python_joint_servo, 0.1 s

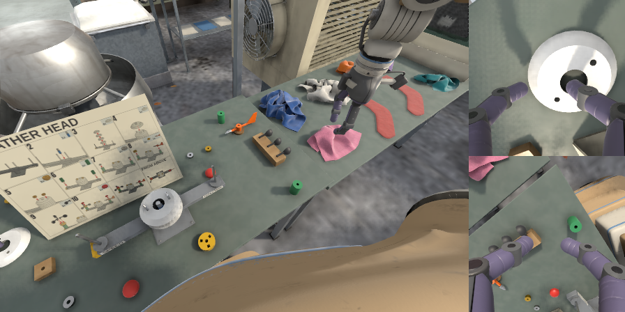R joints 142 59 -135 117 -80 22 -12, 322 -410 251, -1 0 -100, -88 48 1, 28, tips 0 -23 146, 0 22 146. L joints 87 51 -125 54 -58 19 -96, 401 551 32, -1 0 -100, 97 -26 -1, 40, tips 0 29 146, 0 -28 147. Torso joints 600. Base. Camera 85 -27 600, 55 -22 -81, -37 -93 0
right.servo_j([2.472, 1.023, -2.354, 2.036, -1.401, 0.390, -0.204])
right.gripper.move(0.028)
right.move_thumb(0.000, -0.023, 0.146)
right.move_index(0.000, 0.022, 0.146)
left.servo_j([1.527, 0.897, -2.178, 0.946, -1.008, 0.334, -1.679])
left.gripper.move(0.040)
left.move_thumb(0.000, 0.029, 0.146)
left.move_index(0.000, -0.028, 0.147)
torso.move(0.600)
base.move(0.000, 0.000, 0.000)

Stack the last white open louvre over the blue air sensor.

right.servo_j([2.473, 1.024, -2.354, 2.038, -1.402, 0.390, -0.204])
right.gripper.move(0.029)
right.move_thumb(0.000, -0.022, 0.145)
right.move_index(0.000, 0.023, 0.146)
left.servo_j([1.485, 0.878, -2.175, 0.912, -0.974, 0.342, -1.676])
left.move_thumb(0.000, 0.028, 0.146)
